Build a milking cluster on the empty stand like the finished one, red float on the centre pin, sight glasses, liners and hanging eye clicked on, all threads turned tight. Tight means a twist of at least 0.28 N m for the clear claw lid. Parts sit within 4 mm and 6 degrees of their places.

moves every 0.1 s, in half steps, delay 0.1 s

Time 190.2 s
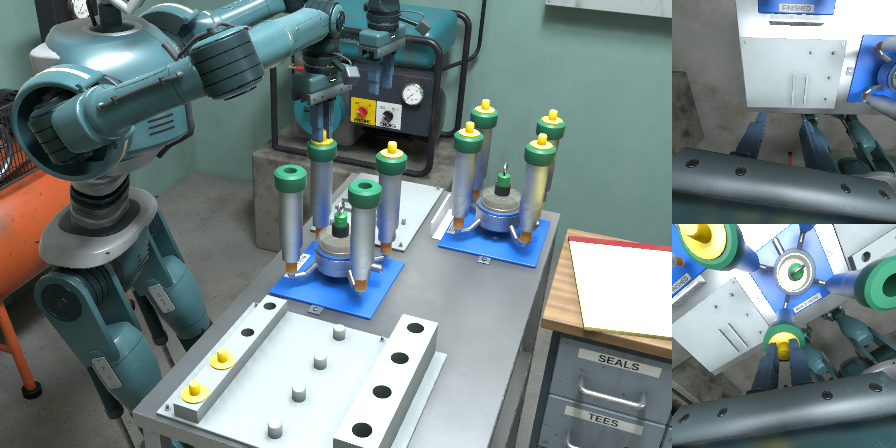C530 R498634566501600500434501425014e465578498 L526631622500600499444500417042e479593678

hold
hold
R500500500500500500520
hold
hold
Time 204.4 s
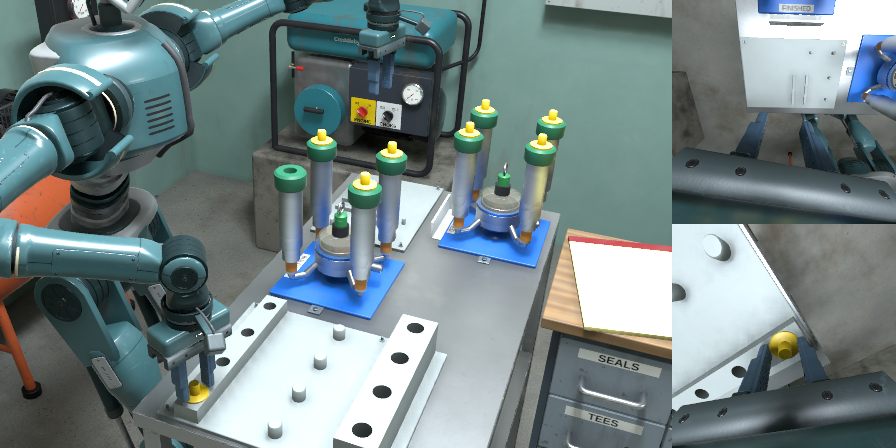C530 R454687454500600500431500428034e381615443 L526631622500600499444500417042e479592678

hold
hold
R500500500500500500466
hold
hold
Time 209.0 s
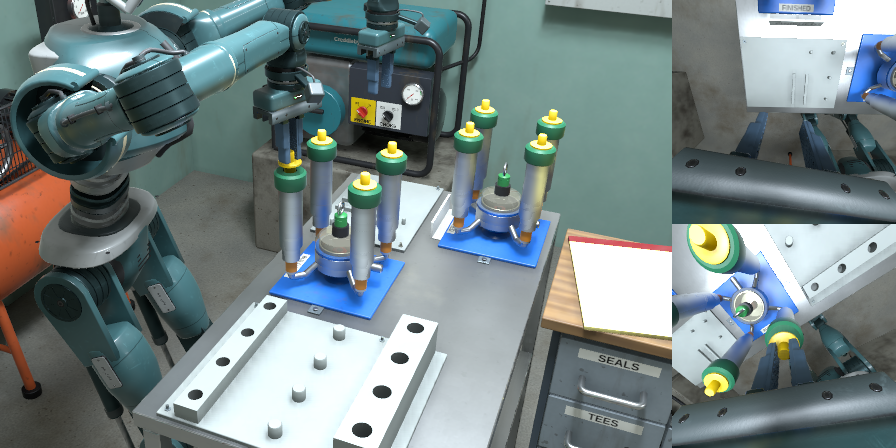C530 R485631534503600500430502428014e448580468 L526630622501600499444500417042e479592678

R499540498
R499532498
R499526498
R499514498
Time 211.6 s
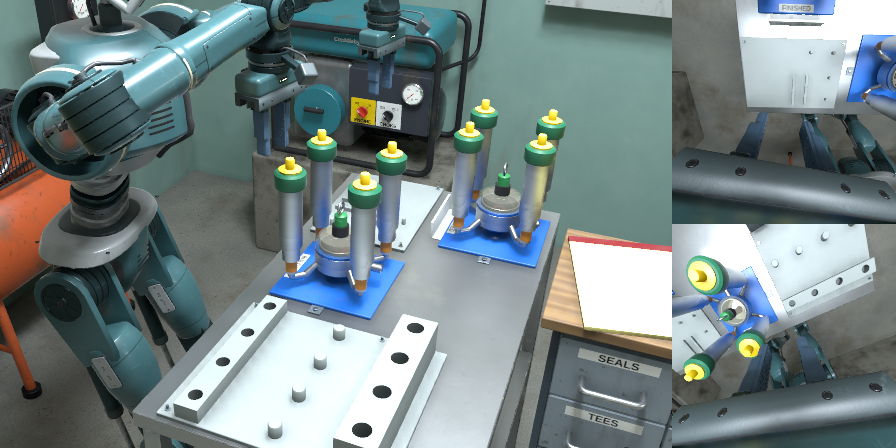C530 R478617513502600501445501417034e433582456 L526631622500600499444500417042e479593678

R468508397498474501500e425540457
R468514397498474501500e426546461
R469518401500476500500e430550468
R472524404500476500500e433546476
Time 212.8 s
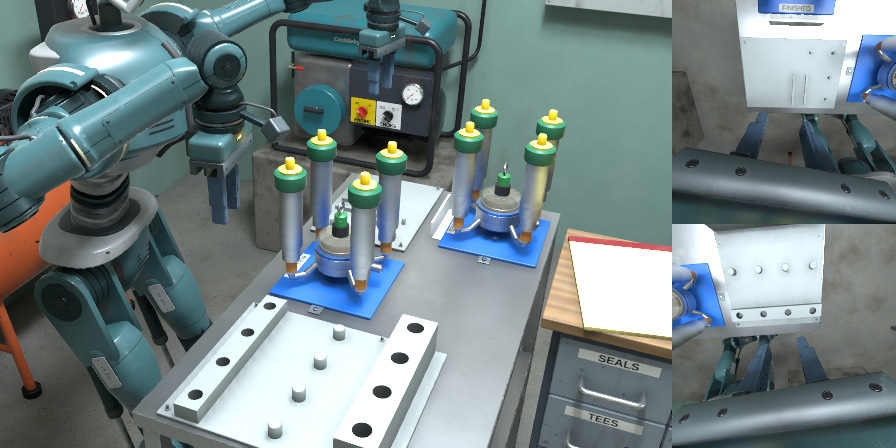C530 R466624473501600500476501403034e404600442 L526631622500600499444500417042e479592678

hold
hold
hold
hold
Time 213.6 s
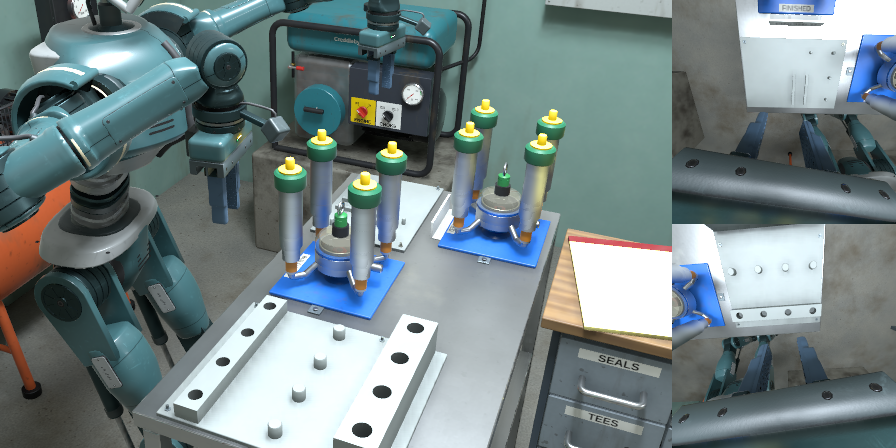C530 R466624474501600500476500403034e405600442 L526630622500600499444500417042e479592678

done
